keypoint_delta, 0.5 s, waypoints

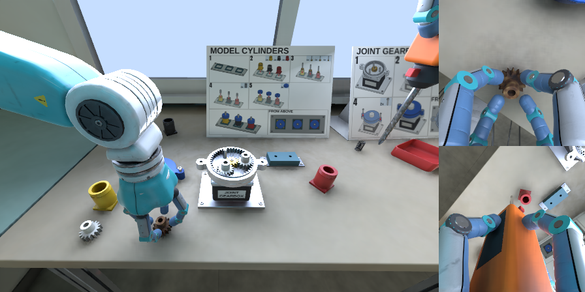R 243 -4 209, 0 100 0, 1 0 100, 35, tips 0 -24 122, 23 0 122, 0 24 122, -25 0 122. L -106 283 168, 0 100 -1, 1 1 100, 29, tips 0 21 123, 21 0 123, 0 -21 123, -21 0 123. Base. Head 0 35. Camera 1160, 0 58 82, 100 0 0

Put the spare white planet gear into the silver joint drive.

R500499500500500515500500485t500527485i464500476m500464476r537500475 L497469500500501505499500496t500500500i500500500m500500500r500500500 E501500
